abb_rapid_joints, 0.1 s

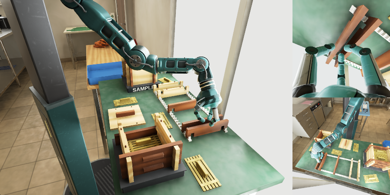R joints 56 38 55 -33 -69 -112, 356 -491 77, 10 -5 -99, 43 90 0, 26, tips 0 -28 152, 15 9 152, -16 9 152. Torso joints 780. Base. Camera -263 -769 562, 58 64 -50, 73 -68 -2
MoveAbsJ [55.8,38.3,54.6,-33.3,-69.0,-112.1], vmax, fine, tool0;
g_MoveTo 25.8;
Set_thumb [0.0,-27.8,152.4];
Set_index [15.4,8.9,152.2];
Set_middle [-15.6,9.0,152.4];
Set_torso [780.2];
Set_base [0.0,0.0,0.0];

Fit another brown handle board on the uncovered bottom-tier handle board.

MoveAbsJ [55.9,38.8,50.8,-34.1,-66.1,-110.1], vmax, fine, tool0;
g_MoveTo 25.7;
Set_thumb [0.0,-27.7,152.4];
Set_index [15.5,9.0,151.3];
Set_middle [-15.5,9.1,152.4];
Set_base [-0.2,0.0,0.0];
